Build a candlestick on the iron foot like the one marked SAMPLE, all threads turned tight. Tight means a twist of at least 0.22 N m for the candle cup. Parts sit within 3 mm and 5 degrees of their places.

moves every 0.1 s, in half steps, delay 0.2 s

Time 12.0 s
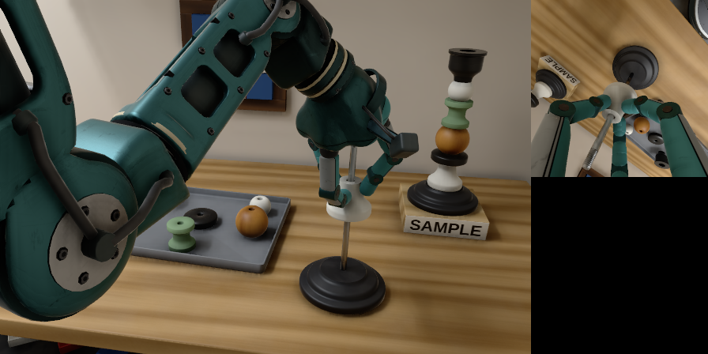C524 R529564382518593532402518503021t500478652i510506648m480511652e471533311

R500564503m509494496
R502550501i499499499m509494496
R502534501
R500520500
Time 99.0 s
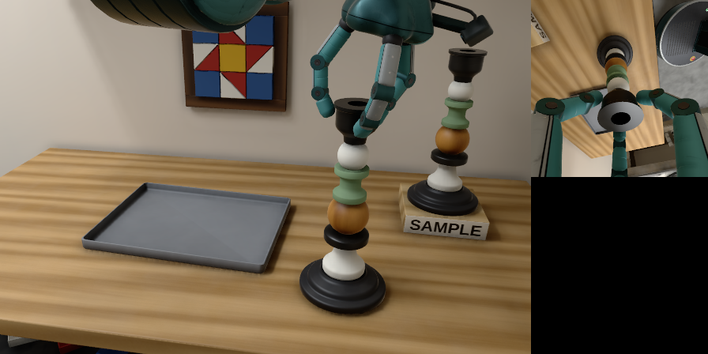C524 R530539385479598502423485439051t500466652i529517652m471517653e492496321

hold
hold
Rt500501500i499500500m502499500
Rt500505500i496498500m505497500
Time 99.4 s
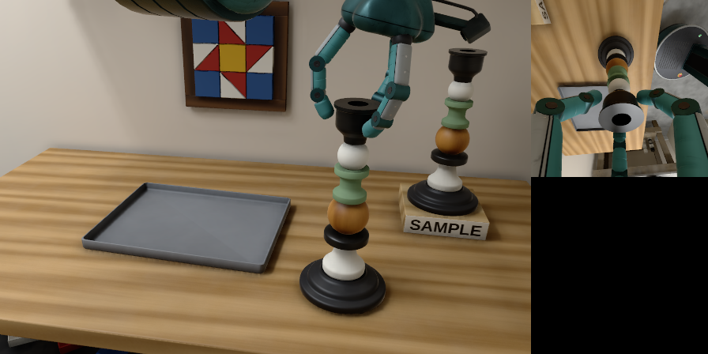C524 R531539385479598499432485428053t500465652i530517652m470518653e493495321

Rt500505500
Rt500505500i496498500
Rt500502499m504498498
Rt500505498i492496497m509495496
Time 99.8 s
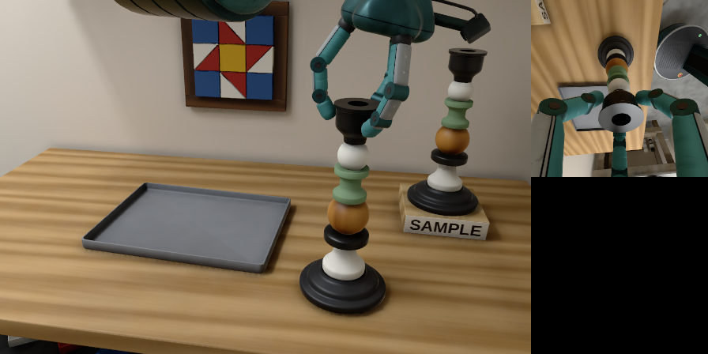C524 R531539385479598499432485428047t500468653i528516652m473516653e493495321

Rt500509496i487493495m514492494
Rt500509497i487492495
R500498500500502500500t500509497
R500498497500536500500
R500500497500578500500
R498500496500604500500
